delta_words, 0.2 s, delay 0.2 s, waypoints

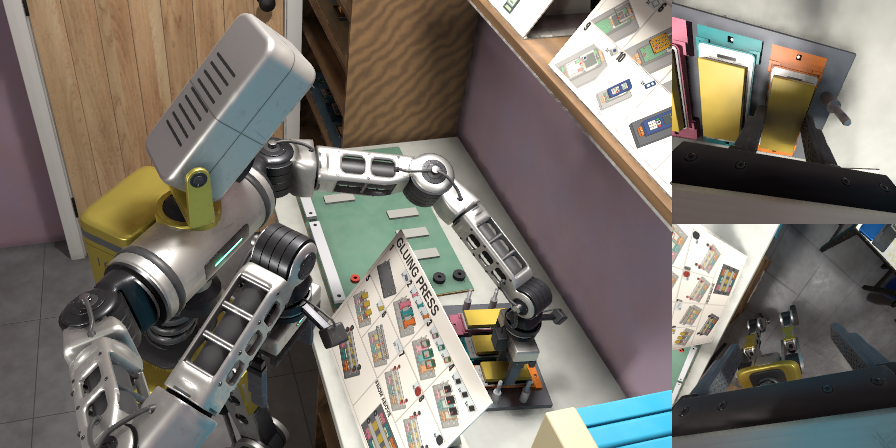R -30 792 606, 0 100 0, -48 0 -88, 110. L 406 1162 898, 0 100 0, 10 0 -99, 43. Base. Camera 1211, 3 66 75, 100 -5 0

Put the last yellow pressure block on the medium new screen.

R right 1 L down 2 open 3 B500500500
